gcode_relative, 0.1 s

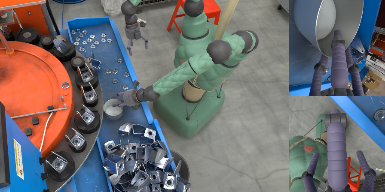R 420 -246 844, 5 33 -94, 70 -68 -21, 102. L 698 -108 765, 37 -64 -67, 72 -25 64, 40. Camera 1125 430 1940, -40 -33 -85, -71 70 6

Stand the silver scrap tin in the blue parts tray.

T2 G91 G1 X-5.0 Y8.0 Z9.5
